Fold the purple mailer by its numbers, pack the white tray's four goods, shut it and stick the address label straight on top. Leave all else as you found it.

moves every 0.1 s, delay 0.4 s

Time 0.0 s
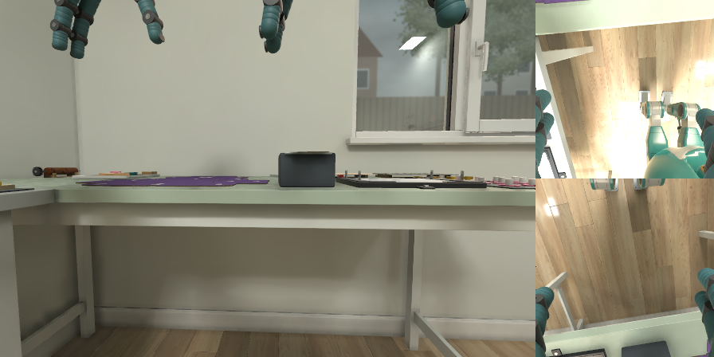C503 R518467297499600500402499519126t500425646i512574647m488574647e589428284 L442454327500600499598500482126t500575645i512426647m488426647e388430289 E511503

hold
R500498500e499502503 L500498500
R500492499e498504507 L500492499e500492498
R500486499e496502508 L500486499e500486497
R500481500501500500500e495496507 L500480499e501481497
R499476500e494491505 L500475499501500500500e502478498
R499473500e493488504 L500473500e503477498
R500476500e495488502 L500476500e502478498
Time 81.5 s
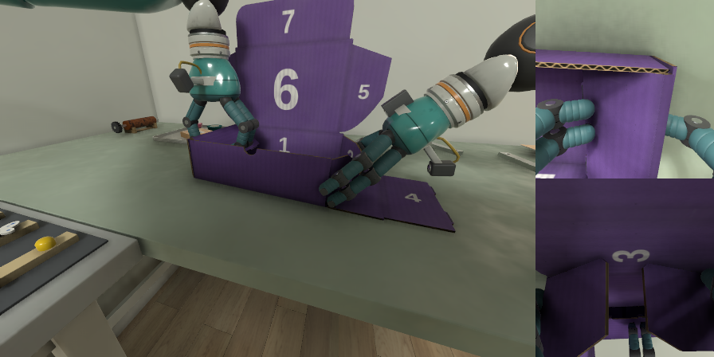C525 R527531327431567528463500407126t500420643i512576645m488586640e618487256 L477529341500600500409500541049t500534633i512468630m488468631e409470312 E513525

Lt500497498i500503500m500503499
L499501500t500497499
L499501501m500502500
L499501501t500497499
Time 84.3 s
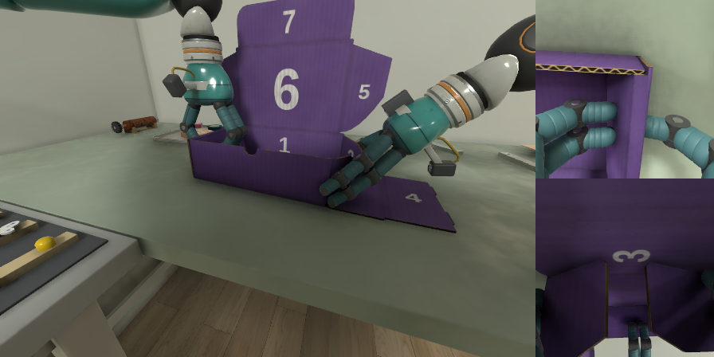C525 R527532327431567527463500407126t500420643i512576645m488586640e618487256 L474530343500600500409500541015t500518629i512486628m488486628e407470311 E513525

R518484491500501499500t500498499i500502499m500502499 L495505504508500497500t500488495i500511495m500509496
R521478487500502498500t500494496i500508495m500505496 L494507504511500495500e483498491
R520469482498503496500t500487490i500516489m500512492 L495510503514500494500
R515463478496504493500m500508494 L496513502515500494500t500488494m500510495
R504465481495503489500m500503498 L497515501515500494500t500486491i500510497
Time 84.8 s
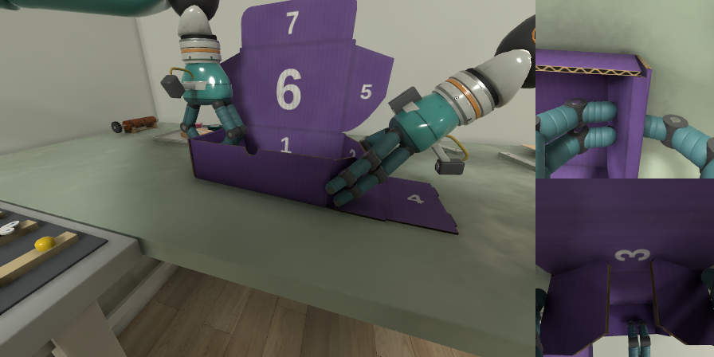C525 R530530326431567528463500407126t500420643i512576645m488585640e620486254 L474530343502600503409500542013t500517629i512486629m488486629e405470310 E513525

R493472485494502486500 L497517500514500495500
R490480490494501487500m500498501 L497519500512500495500
R491486493495500489500 L497519500509500496500t500485492i500512498m500510496
R493491496496499493500e491487514 L497519500505500498500
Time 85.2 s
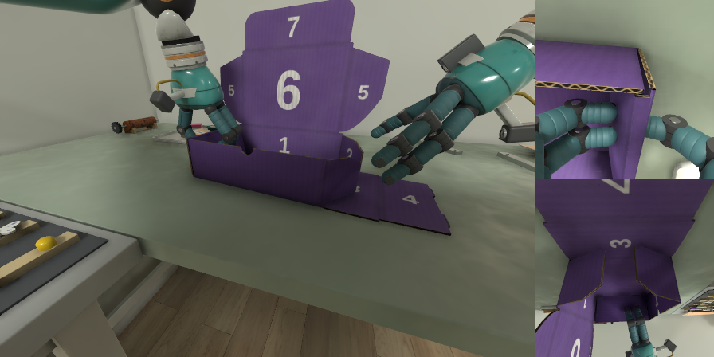C524 R538517318437572529459501409126t500409635i512589637m488595634e627474247 L473530345511597522409501542013t500516629i512486626m488487629e397469306 E513525

R496495498498500496500 L498515500502500499500t500485492i500513496m500511496
R498497500499500499500 L500510499501500500500t500486493i500511495m500511495
R500499500 Lt500487494i500511496m500511496
Li500511495m500511495
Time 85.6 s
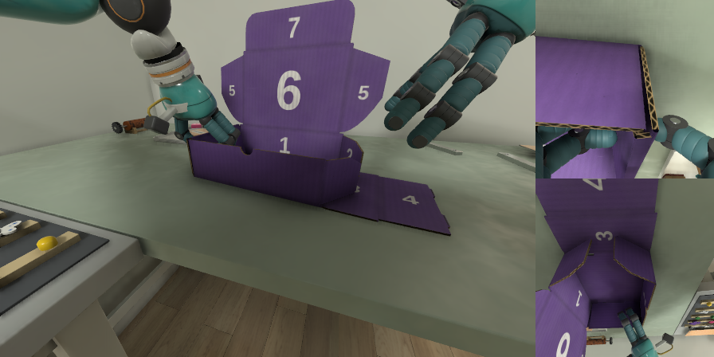C524 R536508312452584524457501410126t500406633i512593634m488593634e623465254 L473532346519590540409501542012t500516627i512486627m488487628e391471301 E513525

Lt500487493
hold
Rt500502501i500498501m500498501
Rt500507506i500493506m500493506
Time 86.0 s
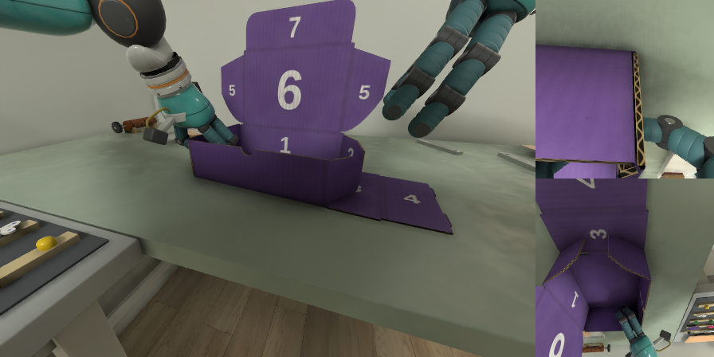C525 R535506311454586522457501410126t500406633i512593634m488593634e622463256 L473534346520588543410500543005t500512626i512490628m488489628e390472301 E513525

Rt500513510i500487509m500486509
Rt500516511i500484511m500484511
Ri500487508m500487508
Rt500507504m500493504
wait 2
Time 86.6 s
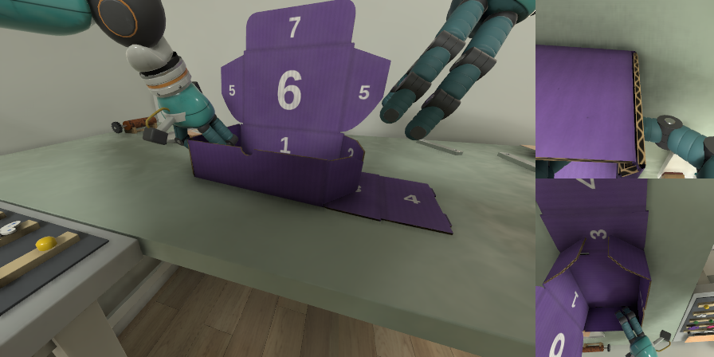C525 R535506311454586522458501409126t500412638i512587639m488587639e622463256 L473534345520588543410500543005t500512626i512490628m488490628e390472300 E513525

Rt500492496i500497500m500496500
Rt500501499i500496501m500495501
Rt500500499i500480505m500479505
Rt500520507i500477505m500477505
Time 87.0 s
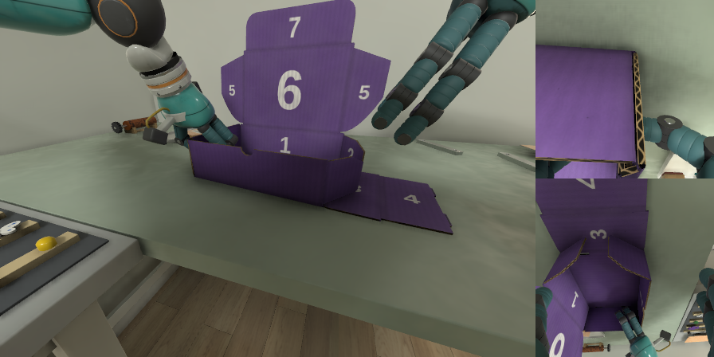C525 R535506311454586522458501409126t500425646i512574647m488575647e622463256 L473534345520588543410500543005t500512626i512490628m488490628e390472300 E513525

Rt500529509i500476504m500476504
Rt500530507i500476501m500476501
Rt500530504i500476500m500476500
Rt500528501i500477498m500477498
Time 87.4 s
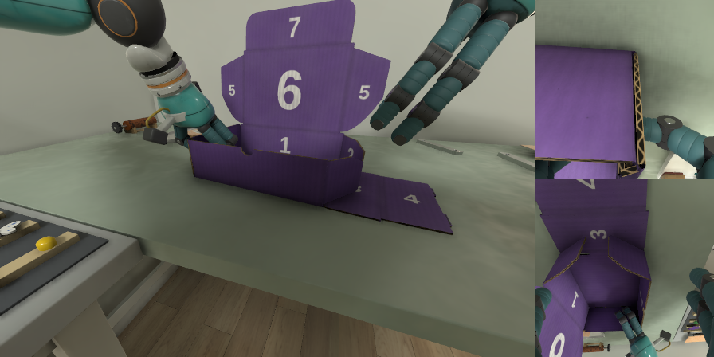C525 R535506311454586522458501409120t500424645i512562650m488561650e622463256 L473534345520588543410500543005t500512626i512490628m488490628e390472300 E513525

Rt500523498i500477496m500477496
Rt500517497i500479495m500480495
Rt500513495
Rt500512494
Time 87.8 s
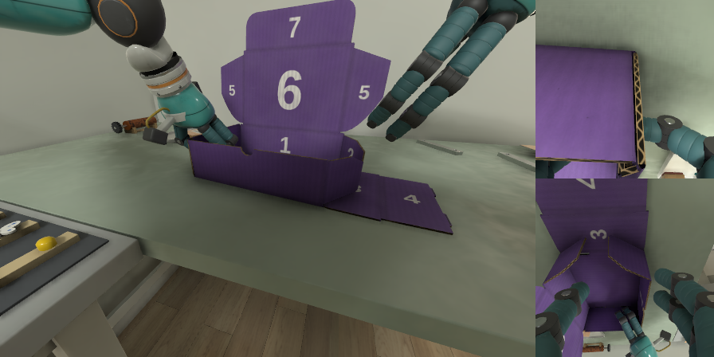C525 R535506311454586522458501409054t500461654i512532652m488532652e622463256 L473534345520588543410500543005t500512626i512490628m488490628e390472300 E513525

Rt500509495 L501508499
L501508497 B501501500
L502508494 B504503500
L503508490 B507504500
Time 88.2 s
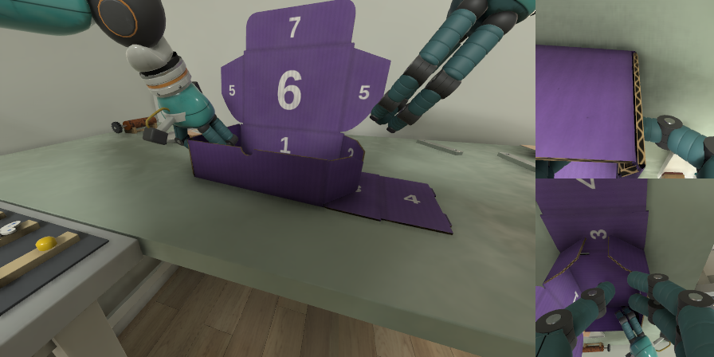C525 R535506311454586522458501409011t500482651i512511648m488511648e622463256 L473534345520588543410500543005t500512626i512490628m488490628e390472300 E513525

L504508488 B510506500
L505508487 B511507500
L505508487 B511507500
L504508488 B510506500
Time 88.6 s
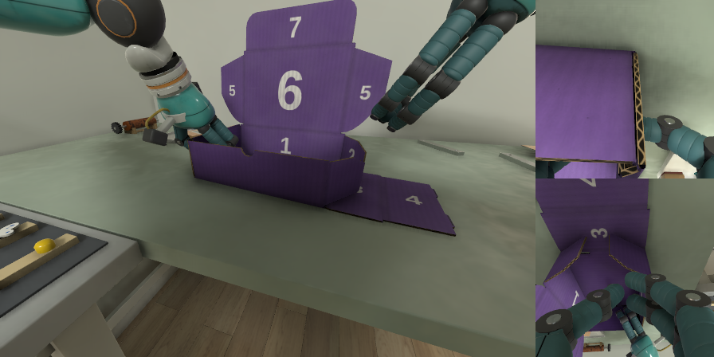C524 R535506311454586522458501409000t500491646i512508647m488509647e622463255 L473534344520588543409500542005t500512626i512490628m488490628e390472300 E513525

L503508490 B508505500
L502508493 B505503500
hold
hold
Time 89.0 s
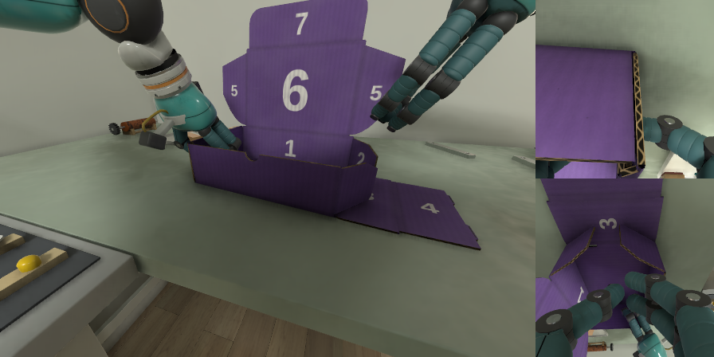C525 R535506311454586522458501409000t500491646i512508647m488509647e622463255 L475534339520588543410500543005t500512626i512490628m488490628e391473300 E513525

R493500505500500499500 L500501500500500500500
R484499513499500497500 L501501500t500490495i500509497m500509496
R473498520498501495500 L500503502t500493497i500506498m500506497
R465498525498501493500 L500503502500500500500t500495498i500504499m500505498
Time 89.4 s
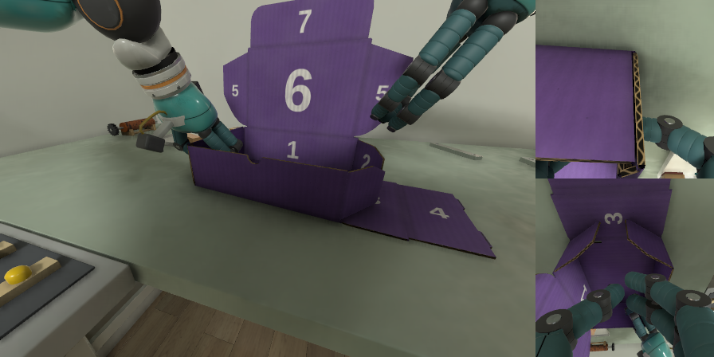C525 R535506311454586522458501409000t500491646i512508647m488509647e622463256 L476534337520588543410500543005t500512626i512490628m488490628e391473301 E513525

R460498529498501492500 L499504501t500497499i500503499m500503498
R457498531498501492500e446490540 Lm500502499
R456498531499501492500e444488534 L499505501t500498500i500502500
R457498531499501492500e440489529 Lt500499500i500501500
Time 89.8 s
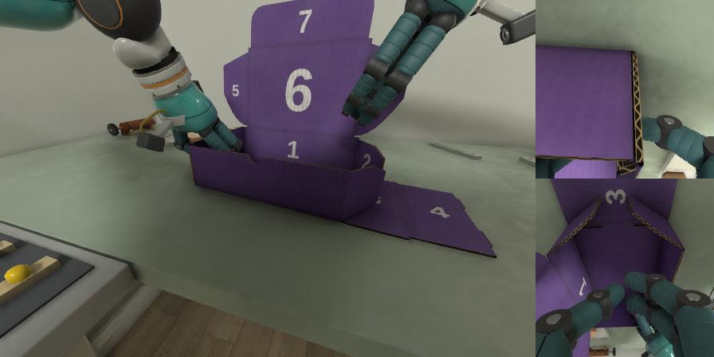C525 R526505318459589520457501410000t500491646i512508647m488509647e615463264 L476533337520588543410500543005t500511627i512490629m488489628e391473301 E513525

R457499530498501492500e437491524 L499505501499501500500m500501500
R458501529498501492500e435492518 Lt500500501
R460506526497501492500e433495512
R463509523497500492500 L499504501
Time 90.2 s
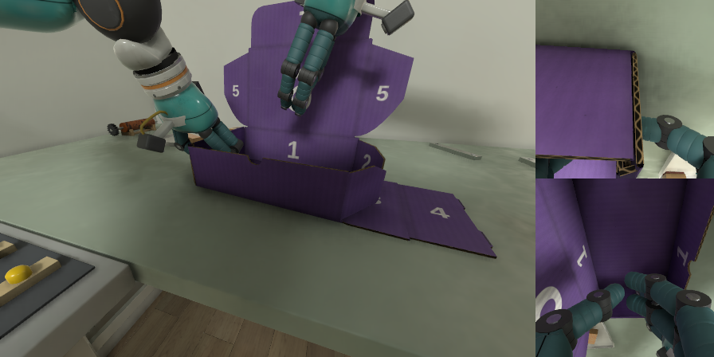C525 R507505331471594518456503410000t500491646i512508647m488509647e592459282 L476534337521588543410500543005t500512626i512489628m488489628e391473301 E513525

R469514518498500494500 Lt500498500i500502500m500502500
R476516514499501495500 L499503501
R488515508
R496511503 L499503501
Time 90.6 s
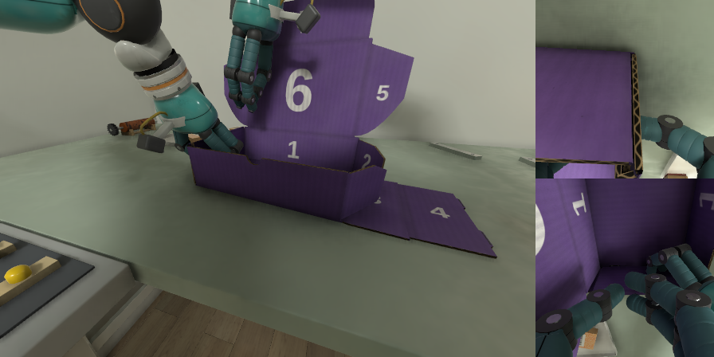C525 R490506343483598513456504410000t500491646i512508647m488509647e563456291 L476534337521588542410501544006t500512627i512489629m488489628e391473301 E513525

R500507501500500500500
hold
hold
hold
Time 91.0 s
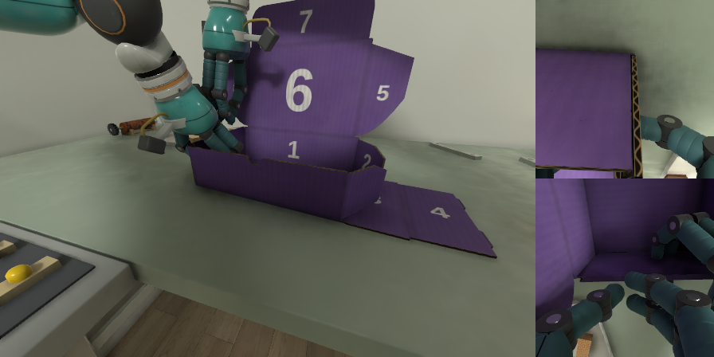C525 R481512347489599511456505410000t500491646i512508647m488509647e542458290 L476534337521588542410501544006t500512627i512489629m488489629e391473301 E513525

hold
hold
R500500501
hold
hold
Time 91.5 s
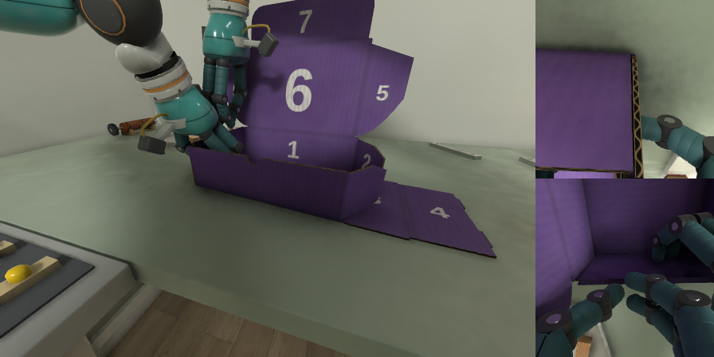C525 R481513348489599511456505410000t500491646i512508647m488509647e542459290 L476535337521588542410501544006t500512627i512489629m488489629e391473301 E513525

R500503500
R501506500
R502507501
R501507501
R500508500
R500509500t500499500
R499511499
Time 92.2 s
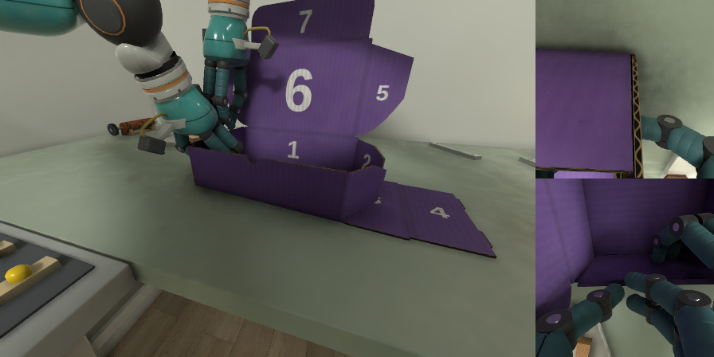C525 R481514348489599511456505410000t500491646i512508647m488509647e542460290 L476535337521588542410501544006t500512627i512489629m488489629e391473301 E513525

R499513499t500497501
R499514499t500495503
R499514498t500493505
R499514498t500492506
